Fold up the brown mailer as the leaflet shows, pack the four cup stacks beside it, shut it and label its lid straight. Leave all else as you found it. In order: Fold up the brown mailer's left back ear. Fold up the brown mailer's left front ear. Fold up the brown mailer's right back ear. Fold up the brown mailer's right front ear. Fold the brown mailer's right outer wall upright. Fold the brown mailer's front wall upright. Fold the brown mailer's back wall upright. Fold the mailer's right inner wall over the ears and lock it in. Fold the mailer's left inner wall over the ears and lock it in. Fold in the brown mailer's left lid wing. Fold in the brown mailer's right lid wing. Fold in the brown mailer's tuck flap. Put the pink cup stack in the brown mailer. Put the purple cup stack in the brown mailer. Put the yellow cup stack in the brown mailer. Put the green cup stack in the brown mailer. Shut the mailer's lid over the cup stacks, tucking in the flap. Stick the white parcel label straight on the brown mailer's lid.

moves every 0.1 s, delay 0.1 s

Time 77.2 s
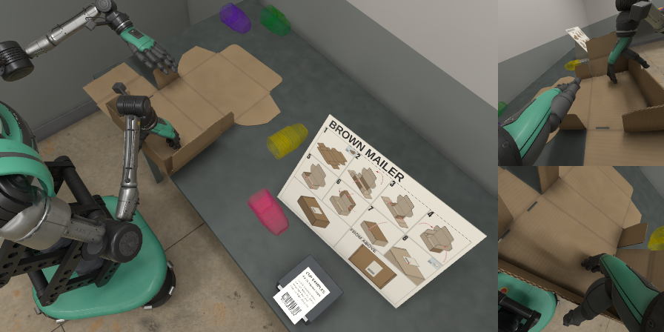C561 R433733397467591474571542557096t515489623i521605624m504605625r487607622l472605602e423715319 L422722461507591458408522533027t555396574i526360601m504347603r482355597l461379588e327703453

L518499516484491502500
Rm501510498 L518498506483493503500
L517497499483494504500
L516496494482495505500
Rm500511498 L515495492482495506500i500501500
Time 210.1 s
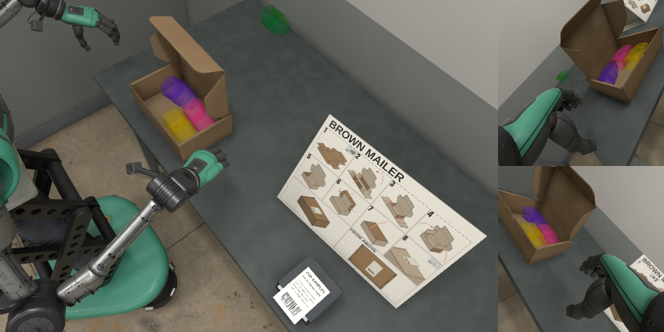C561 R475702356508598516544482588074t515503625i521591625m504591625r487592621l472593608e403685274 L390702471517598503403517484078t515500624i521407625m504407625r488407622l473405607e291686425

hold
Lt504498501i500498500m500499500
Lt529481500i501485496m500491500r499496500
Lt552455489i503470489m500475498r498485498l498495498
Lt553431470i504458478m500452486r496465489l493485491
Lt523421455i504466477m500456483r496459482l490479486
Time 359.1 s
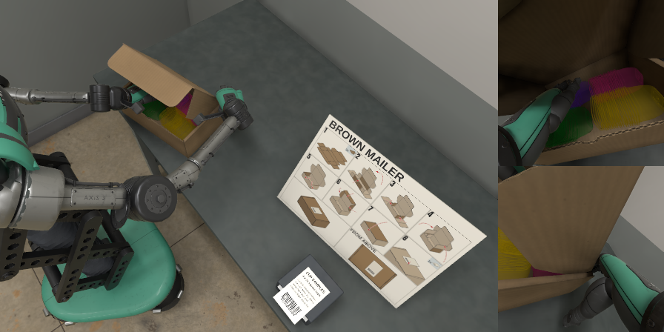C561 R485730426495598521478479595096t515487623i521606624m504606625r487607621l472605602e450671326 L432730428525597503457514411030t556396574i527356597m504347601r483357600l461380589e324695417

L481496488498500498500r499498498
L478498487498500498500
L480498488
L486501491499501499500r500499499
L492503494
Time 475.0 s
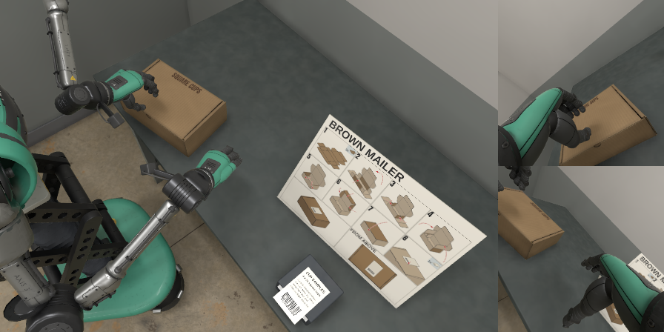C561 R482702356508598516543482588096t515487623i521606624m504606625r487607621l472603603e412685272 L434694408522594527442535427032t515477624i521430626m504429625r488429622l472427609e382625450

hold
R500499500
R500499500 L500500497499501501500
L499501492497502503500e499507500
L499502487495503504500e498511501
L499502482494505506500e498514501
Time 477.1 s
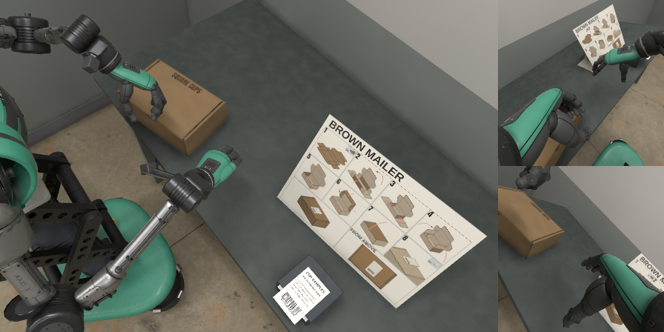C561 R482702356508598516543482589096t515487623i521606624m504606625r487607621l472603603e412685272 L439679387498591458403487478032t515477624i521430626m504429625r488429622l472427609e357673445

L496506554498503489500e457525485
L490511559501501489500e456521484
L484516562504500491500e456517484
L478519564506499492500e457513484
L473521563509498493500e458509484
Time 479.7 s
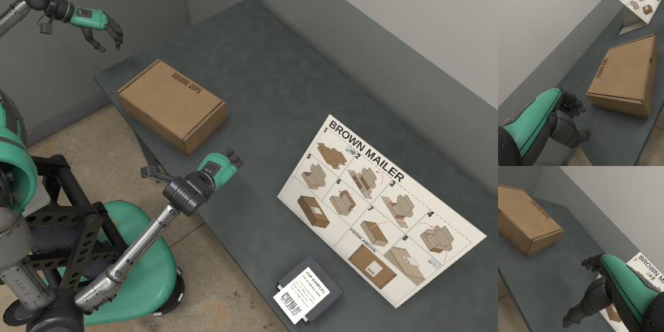C561 R483702353508598515543483589096t515487623i521606624m504606625r487607621l472603603e413685269 L397702466517599502403517483032t515477624i521430626m504429625r488429622l472427609e298684421

B485464502
B483460502
B482457502
B482455502
B482456502
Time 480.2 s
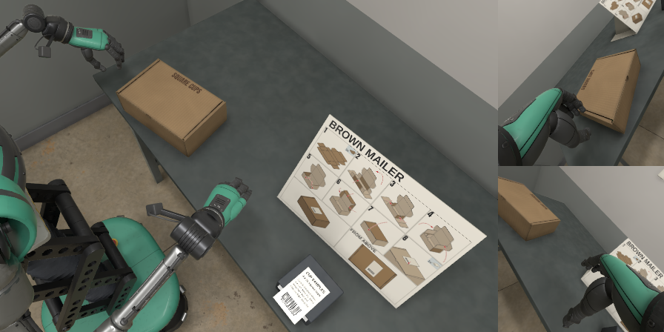C561 R488702332508598516542482589096t515487623i521606624m504606625r487607621l472603603e418685249 L401702445517598503403517482032t515477624i521430626m504429625r488429622l472427609e302684400

B482457502
B483460502
B485465502
B487471501
B490477501
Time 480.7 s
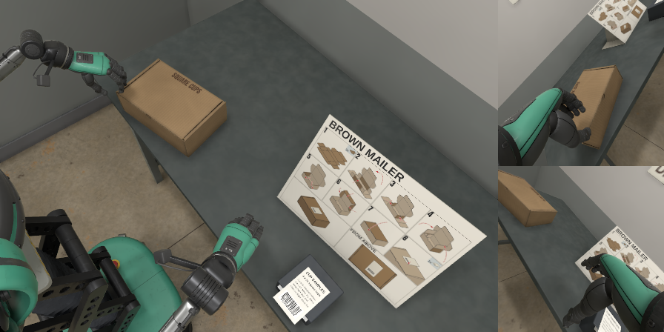C561 R494702310507598516542482589096t515487623i521606624m504606625r487607621l472603603e425685227 L406701422517598504403517482032t515477624i521430626m504429625r488429622l472427609e308684377

B493484501
B497492500
hold
hold
hold
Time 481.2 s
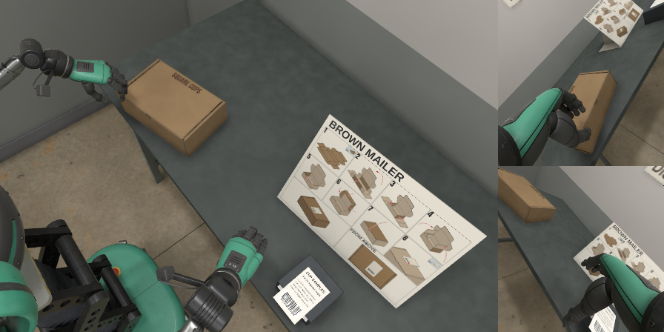C561 R496702304508598516542482589096t515487623i521606624m504606625r487607621l472603603e427685219 L408701417517598504403517481032t515477624i521430626m504429625r488429622l472427609e310684369

L500500500
hold
hold
hold
hold
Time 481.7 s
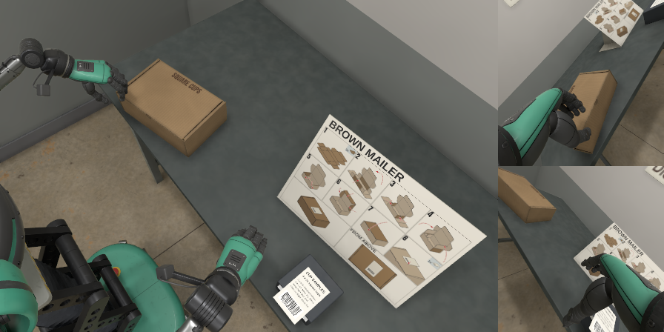C561 R496702305508598516542482589096t515487623i521606624m504606625r487607621l472603603e427685220 L408702417517598503403517481032t515477624i521430626m504429625r488429622l472427609e310684370

hold
Ri499500500m500497500
Ri498500500m500480498r500487502l500498501
Ri496500500m500452483r501454492l502475506
Ri495499500m502443459r502438469l506445493
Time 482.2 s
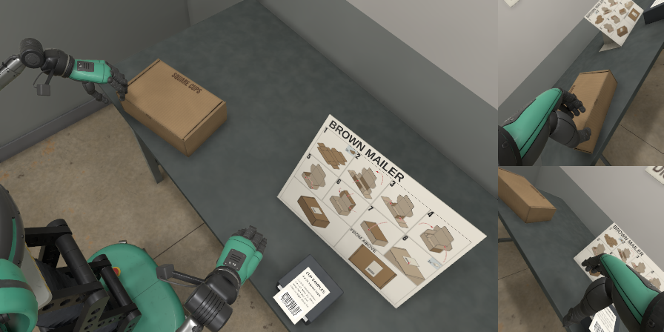C561 R496702305508598516542482589096t515487623i520606624m504594625r487600623l472601604e427685220 L408702417517598503403517481032t515477624i521430626m504429625r488429622l472427609e310684369

Rm502459454r502450450l507440465
Ri498500500m502484466r502477454l504462454
Rr501495474
Rm500500495l500502486
Rt500501500i499499500r500500496l500501494
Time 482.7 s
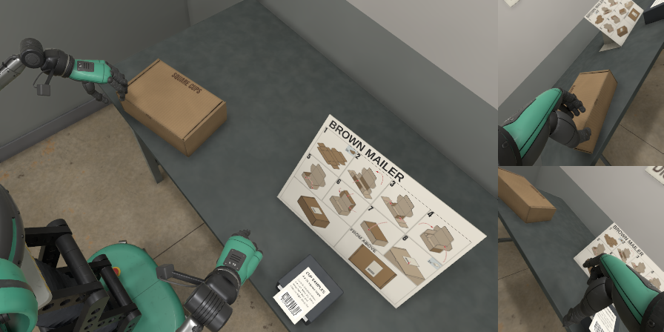C561 R496702305508598516542482589072t515487623i516605624m506544575r490540569l478538564e427685220 L408702417517598503403517481032t515477624i521430626m504429625r488429622l472427609e310684369

R503503495502500499500t500507502i499494502
R507506487506500497500t500512501i499489501
R509509482508501496500t500516501i500485501
R509510480508501496500i500488500
R510510481508501496500t500511500i500490500
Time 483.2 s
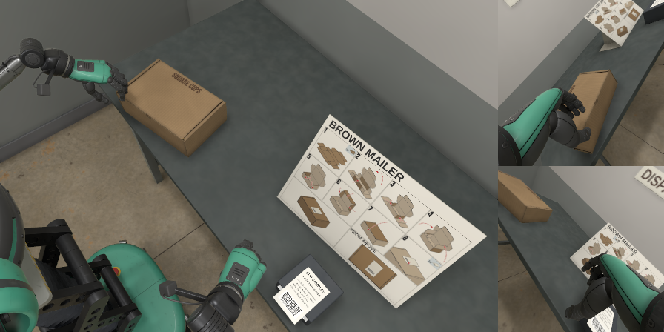C561 R499704300512596524541473587051t515501625i515591625m506544574r490540566l478539560e422685218 L408702417517598503403517481032t515477624i521430626m504429625r488429622l472427609e310684369

R510510481508501496500t500512500i500488500
R510510482508500496500t500513500i500488500
R510510481508500496500t500511500i500489500
R510509481508501496500t500509500i500495500
R509510481508501496500t500507500i500494500
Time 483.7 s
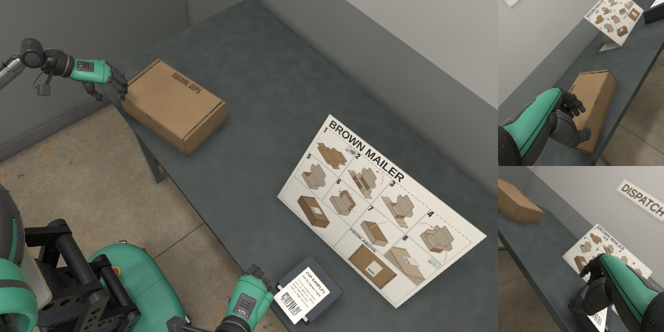C561 R504709291519591538539458582027t515518625i515575626m506544574r490540566l478539560e414685216 L408702417517598503403517481032t515477624i521430626m504429625r488429622l472427609e310684369

R509510482508501496500t500502500
R510510482508501496500i500497500
R510510482508501496500t501507498i501491498m500500499r500500499l501500498
R509510482508500496500t500501500i500498500m500499500r501500500l501500499
R509510482508500496500t501506499i501493499m500500499r500500499
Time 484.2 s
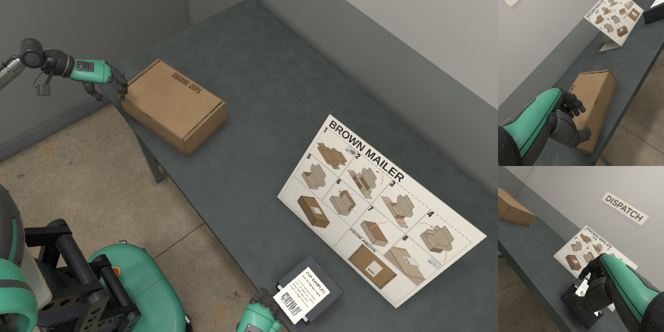C561 R509714281526582551537443574016t515525624i516568625m506544574r490540566l479539559e410687220 L408702417517598503403517481032t515477624i521430626m504429625r488429622l472427609e310684369

R510510482508500496500t500498501i500503501m500500501r500500501
R510510482508501496500
R510510482508501496500i499504500
R509511483508500497500
R509510483507500497500t500499500
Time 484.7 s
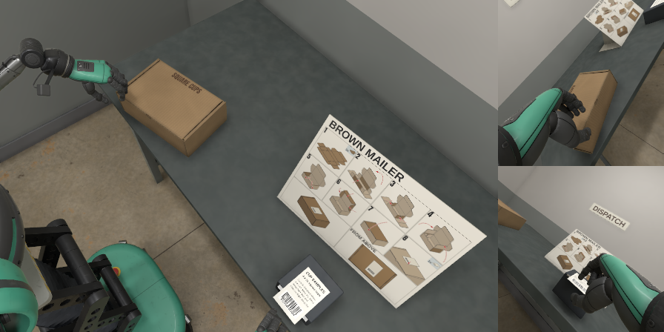C561 R515719272532572562532430564018t515524625i515570625m506544574r490540566l479539559e412690225 L408702417517598503403517481032t515477624i521430626m504429625r488429622l472427609e310684369

R507507487505501497500
hold
hold
hold
R505503508507499497500
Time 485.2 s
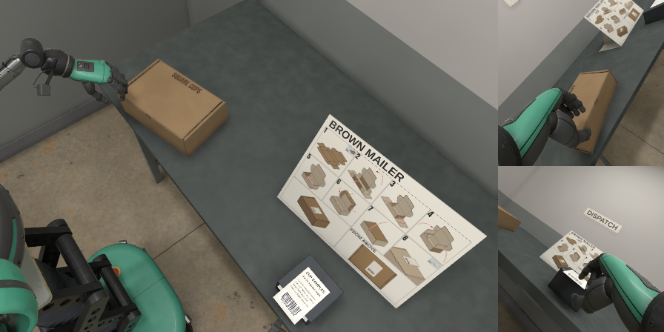C561 R517721268534567566530426559018t515523624i515570625m506544574r490540566l479539559e415691228 L408702417517598503403517481032t515477624i521430626m504429625r488429622l472427609e310684369

R510506515513499494500
R512506519514500494500
R510504518510500495500
R509503517508500496500
R507502515506500497500
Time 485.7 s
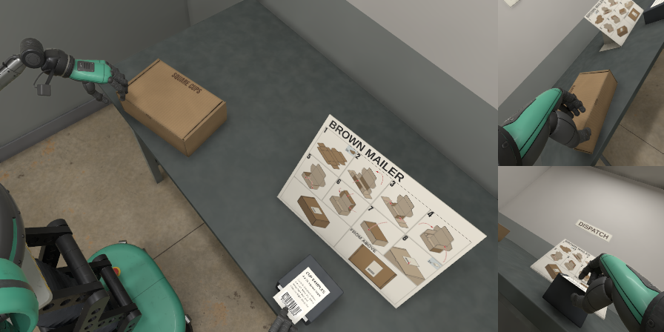C561 R522723276539550577523413545019t515523624i515570625m506544574r490540566l479539559e423693237 L408702417517599503403517481032t515477624i521430626m504429625r488429622l472427609e310684369

R504501509
R502500503
R500499500500500500500
Rt500503500i500499500
Rt500506500i500497500
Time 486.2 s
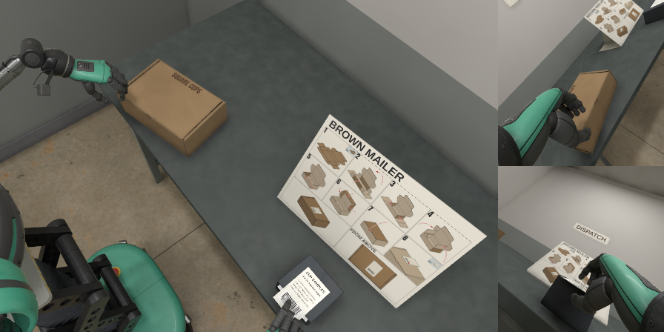C561 R524723279540546579521411541019t515523624i515570625m506544574r490540566l479539559e426694240 L408702417517598503403517481032t515477624i521430626m504429625r488429622l472427609e310684369

R500500500
Rt500505500i500497500
Rt500504500i500496500
Rt500504500
Rt500504500i500496500
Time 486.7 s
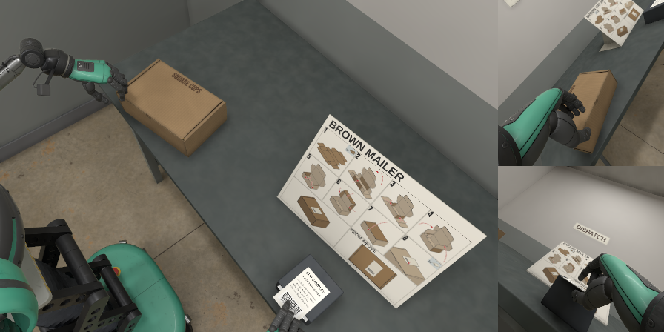C561 R524723279540546579521411541009t515531624i515566625m506544574r490540566l479539559e426694240 L408702417517598503403517481032t515477624i521430626m504429625r488429622l472427609e310684369

Rt500504500i500496500
Rt500504500i500496500
Rt500504500i500496500
Rt499505500i500496500
Rt499505500i500496500
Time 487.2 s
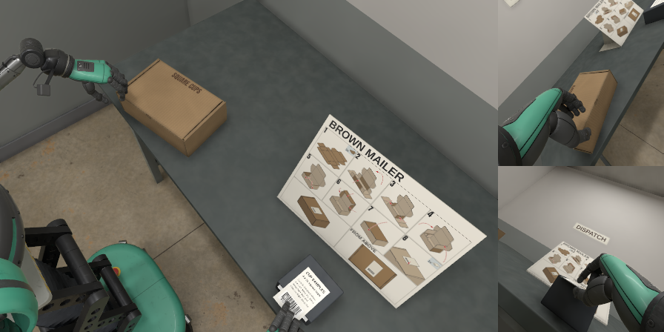C561 R524723279540546579521411541000t515537625i516561625m506544574r490540566l479539559e426694240 L408702417517598503403517481032t515477624i521430626m504429625r488429622l472427609e310684369

Rt500505500i501496500
Rt500504500i500496500
Ri500496500
Rt500501499i500499499
Rt501509496i501492497m500500499r500500499l500500499
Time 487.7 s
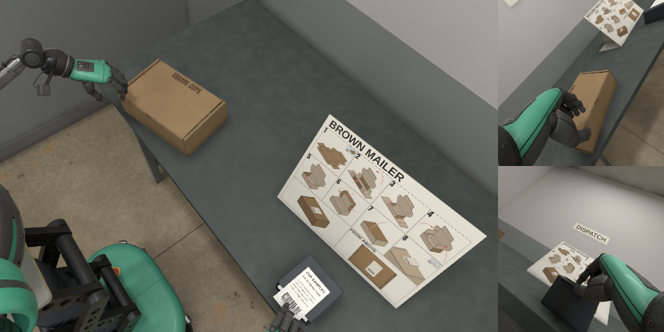C561 R524723279540546579521411541000t515541625i516556626m506544574r490540566l479539559e426694240 L408702417517598503403517481032t515477624i521430626m504429625r488429622l472427609e310684369

Rt502517493i503485494m500500497r500500497l500500498
Rt503521491i504480492l501500497
Ri504480491m500500497r500500497
Rm500500497r500500497l501501497
R500500500t502519492m500500497r500500497
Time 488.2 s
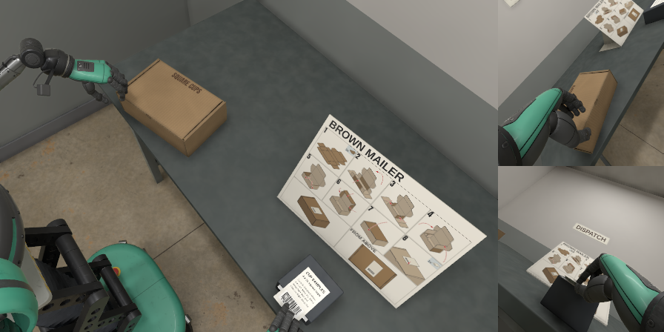C561 R524723279540546579521411541000t515544624i516555625m506544571r490540563l479539556e426694240 L408702417517598503403517481032t515477624i521430626m504429625r488429622l472427609e310684369

R501496500m500500497r500500497l500500498
R501492501m500500497r500500497l500500498
R502489501m500500497l500500498
R502488501
R503488501m500500497r500501498l500501498
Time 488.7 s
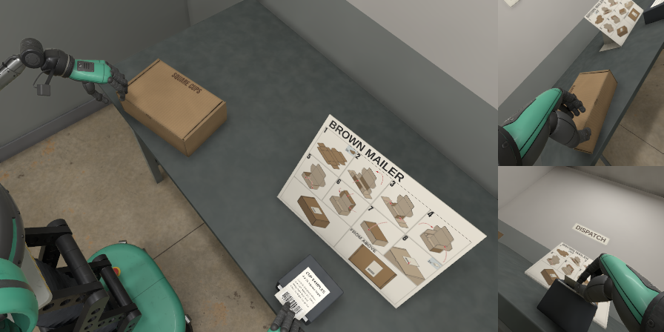C561 R524720280540546579521411541000t516545624i516555625m506544567r490540559l479540553e425694240 L408702417517598503403517481032t515477624i521430626m504429625r488429622l472427609e310684369

R503487501
R503484501
R502481501501500499500m500501498r499501499l500501499
R502478501
R502477502500500500500
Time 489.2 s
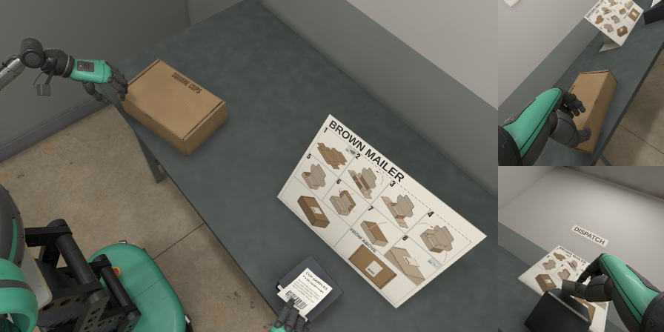C561 R526711280540545580520411540000t515545623i516555625m506545564r490541557l478541551e424694239 L408702417517598503403517481032t515477624i521430626m504429625r488429622l472427609e310684369

R499478507t502517492r500502499e494500494
R495480515499500500500
R488482528498500501500
R481484540497500501500e479501496
R477486547497500502500e480498487
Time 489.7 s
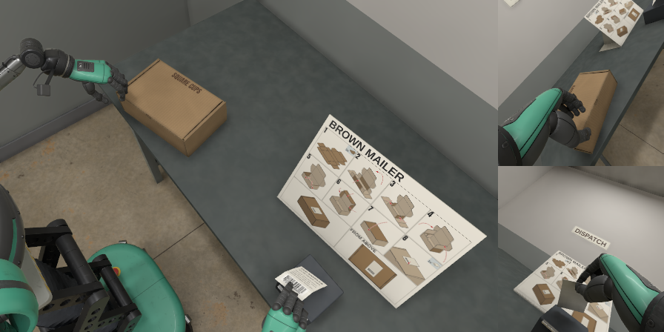C561 R523701289540548578521412543000t515545623i516555625m506545563r490543556l478541551e420694238 L408702417517599503403517481032t515477624i521430626m504429625r488429622l472427609e310684370

R476487548497500502500e484496485
R476488548497500502500e488498492
R476487548496500501500e491499497
R477487549496500501500e496500498
R477486549497500502500e502499497
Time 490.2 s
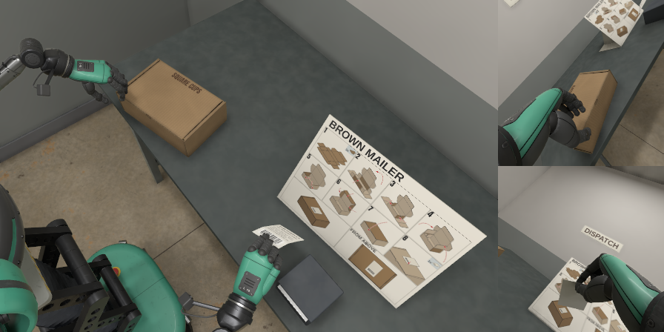C561 R510695314538554575524416549000t515545623i516555625m506545563r490543556l478541551e412693233 L408702417517598503403517481032t515477624i521430626m504429625r488429622l472427609e310684370

R477487549497500502500
R476487548496500502500
R476487548496500502500e507504514
R478487545497500501500e499509528
R486491530e497507523
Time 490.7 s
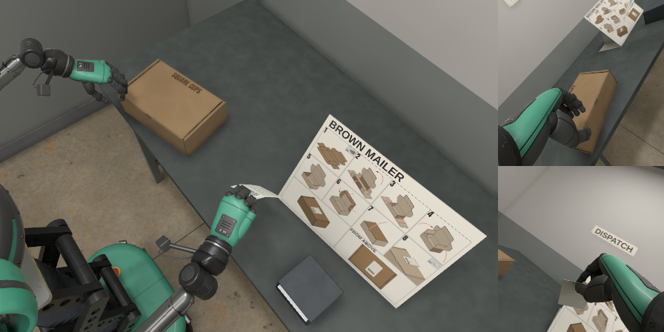C561 R498688340536560571528420554000t515545623i516555625m506545563r490543556l478541551e416693234 L408702417517598503403517481032t515477624i521430626m504429625r488429622l472427609e310684369

Re499502508
hold
Rt503516493
hold
hold
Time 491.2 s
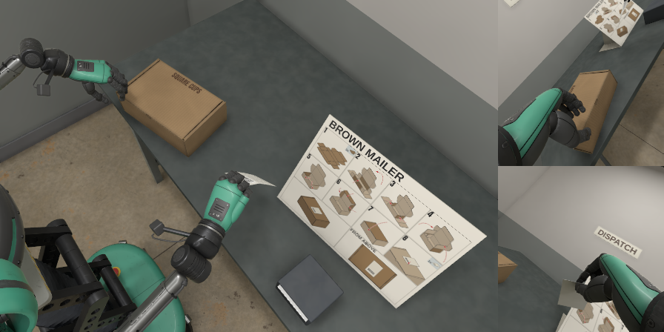C561 R496687345536561570528421554000t515545623i516555625m506545563r490543556l478541551e415695240 L408702417517598503403517481032t515477624i521430626m504429625r488429622l472427609e310684370

hold
hold
R500501500
hold
hold
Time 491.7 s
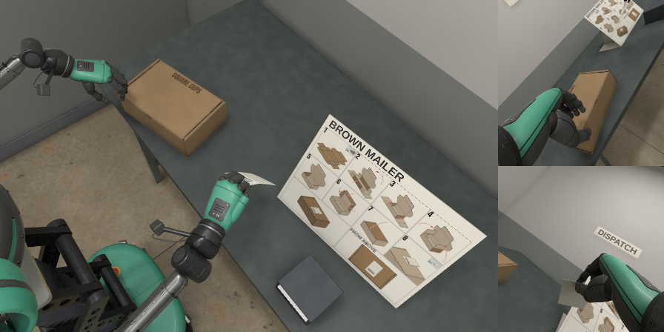C561 R496687345536561570528421555000t515545623i517555625m506545563r490543556l478541551e415695240 L408702417517598503403517481032t515477624i521430626m504429625r488429622l472427609e310684369

hold
B500501499
B500506497
B500513495
B499520492
B499527489
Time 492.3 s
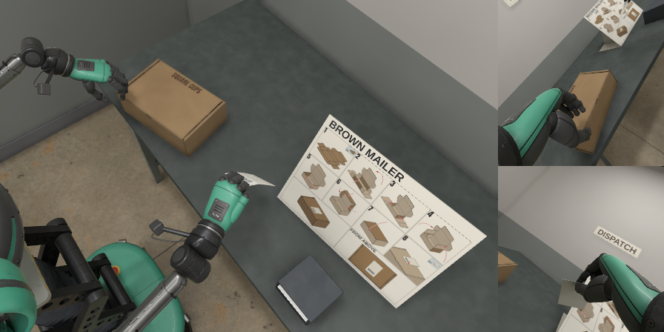C561 R495688345537561570528421554000t515545623i517555625m506545563r490543556l478541551e413695241 L408701418517599504403517482032t515477624i521430626m504429625r488429622l472427609e309684372

B499533486
B500538484
B500543482
B500548480
B499551478
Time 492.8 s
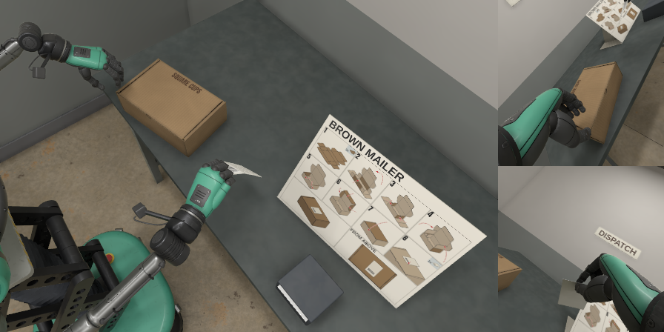C561 R486687353540561568531421553000t515545623i517555625m506545563r490543556l478541551e399695254 L403702431517598503402517487032t515477624i521430626m504429625r488429622l472427609e302684389

B499553477
B499556476
B500557476
B500557476
B500556476
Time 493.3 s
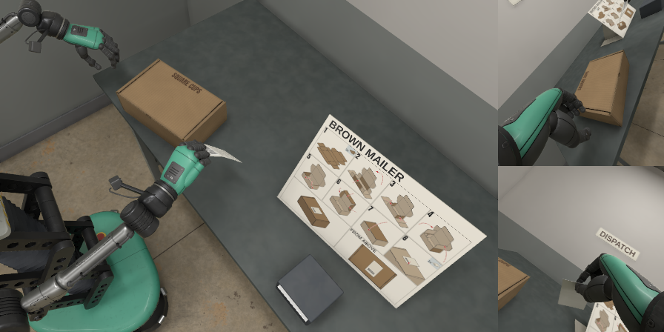C561 R473687366546561565535421550000t515545623i517555625m506545563r490543556l478541551e378695274 L396702450517598501402517496032t515477624i521430626m504429625r488429622l472427609e293684417

B499555477
B499552478
B499549479
B500545481
R501500499500500501500 B500540483
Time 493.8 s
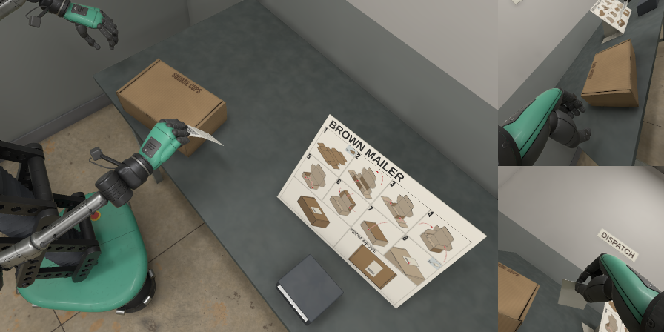C561 R461687381551561560539421547000t515545623i517555625m506545563r490543556l478541551e359695296 L392702471517598499402517504032t515477624i521430626m504429625r488429622l472427609e286684446

B500534485
Rt504516494i504480491 B499529488
B499523491
B499516493
B500508496
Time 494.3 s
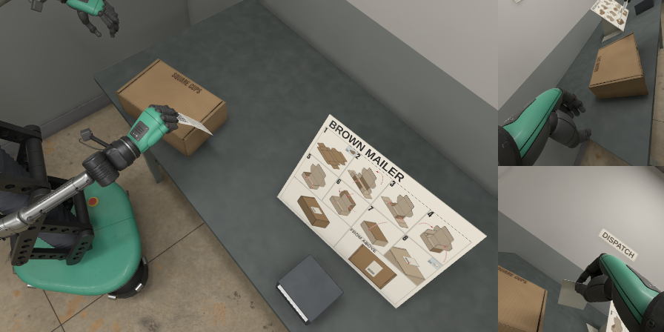C561 R454687390554562558542421545000t515545624i516554625m506545563r490543556l478541551e348695311 L390702483517598498402517509032t515477624i521430626m504429625r488429622l472427609e283684464

hold
hold
hold
hold
hold
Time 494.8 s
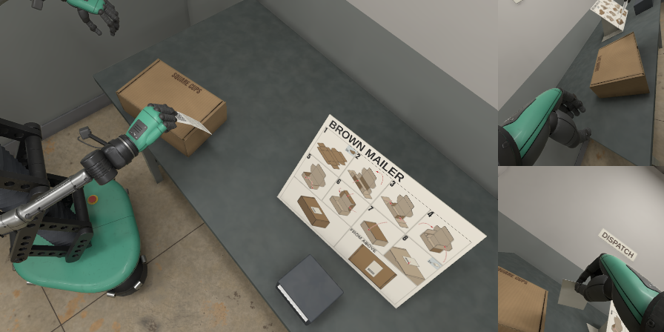C561 R454688390554562557543421545000t515545624i516554625m506545563r490543556l478541551e347695313 L390702484517599499402517509032t515477624i521430626m504429625r488429622l472427609e283684466

hold
hold
hold
hold
Lt512495501i501491500m500496502
